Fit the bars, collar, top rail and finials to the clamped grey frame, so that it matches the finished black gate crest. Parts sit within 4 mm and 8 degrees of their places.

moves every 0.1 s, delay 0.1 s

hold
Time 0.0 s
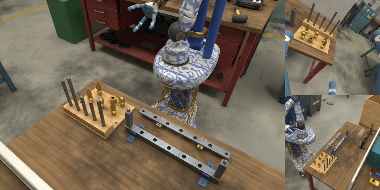C544 R493617513441530425420496560142t500418647i571541647m429541647e572547513

Re496499498
Re490497495
hold
hold
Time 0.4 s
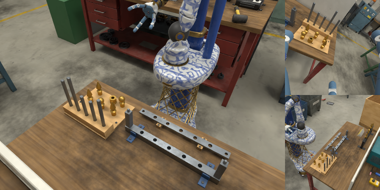C544 R493617513441530425420496560142t500418647i571541647m429541647e570546512

hold
hold
B498505500
B495512500
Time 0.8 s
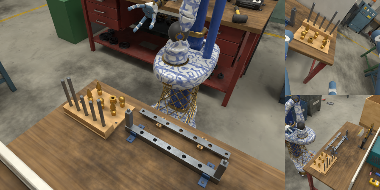C544 R493617513442530425420496560142t500418647i571541647m429541647e569546512

B492519500
B490526500
B488531500
B486535500
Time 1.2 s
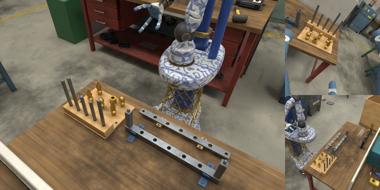C544 R503617511442530424420496560142t500418647i571541647m429541647e578546511

B485537500
B486537500
B486535501
B487533501
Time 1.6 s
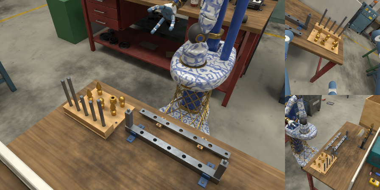C544 R521617508442530425420496560142t500418647i571541647m429541647e594546507

B489528500
B491522500
B494515500
B497508500
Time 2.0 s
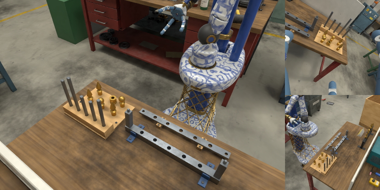C544 R533617506442530424420496560142t500418647i571541647m429541647e608546505

hold
hold
hold
hold
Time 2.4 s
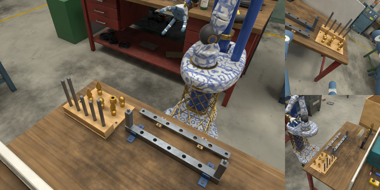C544 R534617506442530424420496560142t500418647i571541647m429541647e610546505

R488502497499502494500t500503500i497499500m503499500
R474504493498504488500t500509500i493496500m507496500
R463504487497505484500t500512500i490494500m510494500
R458502482496507483500t500510500i491494500m509494500
